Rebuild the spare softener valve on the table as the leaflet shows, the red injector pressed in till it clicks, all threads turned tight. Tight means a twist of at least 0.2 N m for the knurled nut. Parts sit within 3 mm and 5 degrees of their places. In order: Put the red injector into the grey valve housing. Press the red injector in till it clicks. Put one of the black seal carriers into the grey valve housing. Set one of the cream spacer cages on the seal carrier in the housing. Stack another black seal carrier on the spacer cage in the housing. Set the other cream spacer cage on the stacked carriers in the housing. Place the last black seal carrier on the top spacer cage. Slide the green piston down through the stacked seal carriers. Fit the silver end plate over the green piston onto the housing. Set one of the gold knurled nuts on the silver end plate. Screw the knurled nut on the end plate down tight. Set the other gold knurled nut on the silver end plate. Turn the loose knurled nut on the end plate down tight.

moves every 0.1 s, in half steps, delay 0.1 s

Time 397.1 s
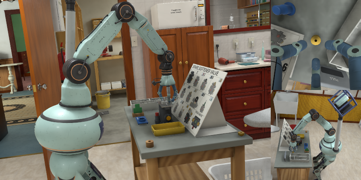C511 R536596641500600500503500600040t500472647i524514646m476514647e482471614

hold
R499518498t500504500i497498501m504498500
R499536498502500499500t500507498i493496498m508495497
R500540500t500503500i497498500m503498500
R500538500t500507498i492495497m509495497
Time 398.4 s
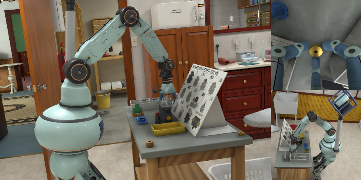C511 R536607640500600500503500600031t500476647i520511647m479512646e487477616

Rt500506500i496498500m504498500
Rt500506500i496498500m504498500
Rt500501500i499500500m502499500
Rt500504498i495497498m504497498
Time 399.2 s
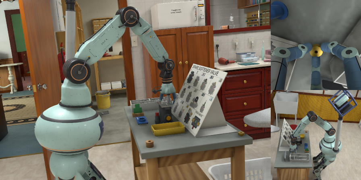C511 R536607640500600500503500600020t500483647i516510646m484509646e487477616

R500484500
R500470497500496500500i490493495
R498458491500490500500
R492444473500480500500
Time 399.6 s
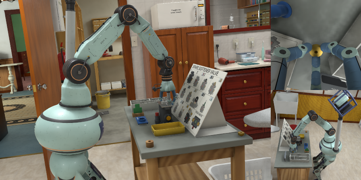C511 R536603640501600500501500600020t500483647i516510646m484510646e486475615

R485434451501470502500
R481432434501464502500
R476436422498460501500
R477446420498458501500
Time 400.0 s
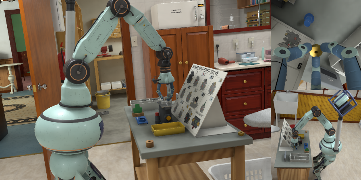C511 R532588628500600501477499597020t500483647i516510646m484510646e478465607

R476450418500458500500
R474454412500460500500
R474462412498464501500
R481480434498474501500
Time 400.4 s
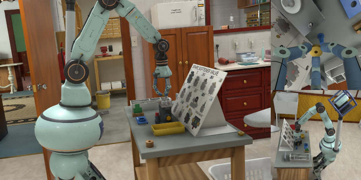C511 R527578609500600501449499586020t500483647i516510646m484510646e467456597

R489496458498484501500
R495504476498490501500
R497508490
R498508497i491492495
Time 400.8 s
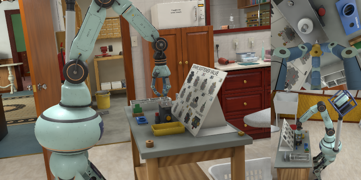C511 R525577601500600501439499580020t500483647i516510646m484510646e464454593

R500504500499500498500
hold
hold
R498506501
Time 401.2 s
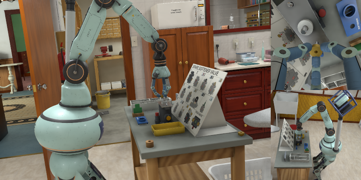C511 R524578601500600500439500579020t500483647i516509646m484510646e464454593

R498512501
R498512501
R498512501
R499512498
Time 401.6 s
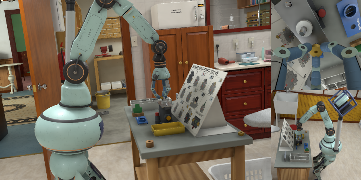C511 R524580601500600500439500580020t500483647i516509646m484510646e465454593

R500510500
R500506500
hold
hold
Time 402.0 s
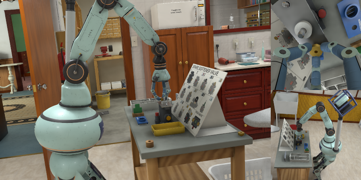C511 R524582601500600500439500580020t500483647i516509646m484510646e466455594

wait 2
Rt500507497i493495496m507495496
Rt500502499i497498499m502498499
Rt500499500i501500500m499501500
Rt500497500i503501500m497502500
Rt500497500i503502500
Ri502501500
Rt500497500
hold
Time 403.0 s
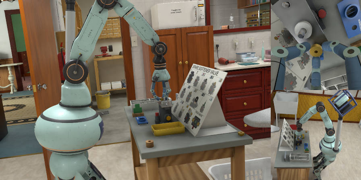C511 R524582601500600500439500580028t500479647i519511647m481512646e466455594

hold
R501494502
R501490502
hold
hold
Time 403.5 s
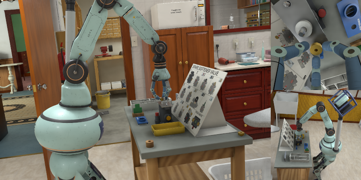C511 R524580601500600500439500580029t500477647i519511647m481512646e466455594

hold
Rt500506500i496497500m503497501
hold
Rt500506500i495497500m504497500
Rt500506500i499500500m505497500
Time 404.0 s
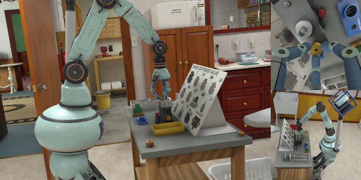C511 R524581601500600500439500580022t500482647i517510647m483510647e466455594

Rt500501499m506497499
Rt500507497i491495496m508495496
R498500501501522502500i490494495
R498500501501564502500m507496496
R500502500498592501500t500506497i494496497m505497497
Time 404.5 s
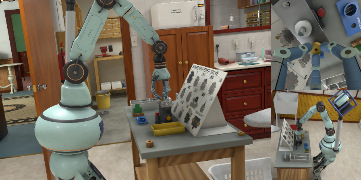C511 R524580601500600501445499583016t500484647i514508646m486508646e465455594

R500504500498600501500t500504498i494497497m505497497
R500504500500602500500t500504498i493497497m506496497
R499504498500604500500t500505498i491496496m507495496
R500504500500604500500t500506497m508494495
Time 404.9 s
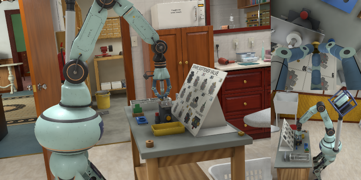C511 R524580601500600500514500599012t500487645i513506645m488507645e465454594

R500504500498604501500t500507497i489495495m509494495
R500504500500602503500t500508496i488495494m511493494
R498504501501604502500i487494493m512493493
R498504501500606500500t500510495
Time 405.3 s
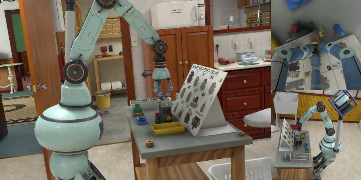C511 R524580601500600500579500562011t500487645i513506645m488507645e466455594

R498504501500604500500t500511495i485493492m514492492
R498504501500602500500t500511494i484492491m515491491
R498504501498604501500
R500504503500602503500t500513493i482491489m517490489
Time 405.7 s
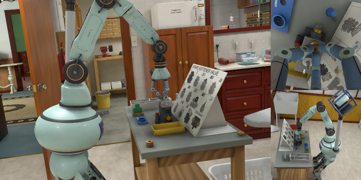C511 R524580601500600500599500488011t500487645i513506645m488507645e465454593

R500504503501604502500
R500504503500604500500t500514492i481490488m519489488
R500504503500604500500
R500504503500604500500
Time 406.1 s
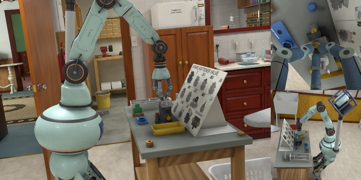C511 R524580601500600500563500422011t500487645i512506645m488507645e465455593

R501504502500604500500
R501504502500604500500
R501504502500602500500
R502504503501604502500
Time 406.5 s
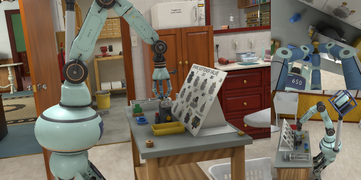C511 R524580601500600500490500400011t500487645i512506645m488507645e465454594

R502504503501606502500
R501504502500602500500
R501504502500602500500
R501504502500580500500
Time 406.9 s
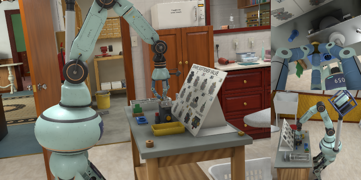C511 R524580601500600500423500436011t500488645i512506645m488508645e465454593

R503504500500540500500
R503504500500510500500
R503504500500502500500
hold
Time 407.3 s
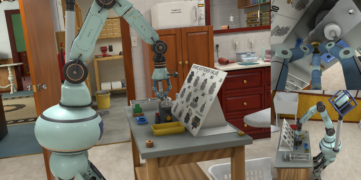C511 R524580601500600500406500467011t500488645i512506645m488508645e465455594

hold
R503496500t500512493i483491489m517490489
R503490500500492500500t500504497i491496495m508495495
R503488500502454499500t500495501i501502500m498500500
R501490502502412499500t500492502i505504501m494502501
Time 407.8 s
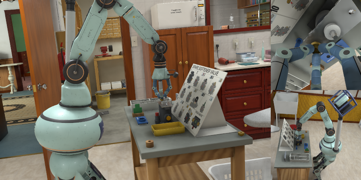C511 R524580601499600500406499465011t500488645i512507645m488508646e465455594

R500498500500394500500i509505503
R500500500500390500500t500495501i506503502
R500500500502388499500
R500500500502390499500m499501500
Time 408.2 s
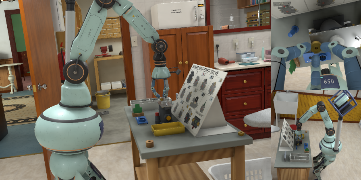C511 R524579601499600500454500411023t500480647i517510646m483509646e465454593

R500500500500390500500
R500500500500390500500
R500500500502390499500
R500500500502388499500
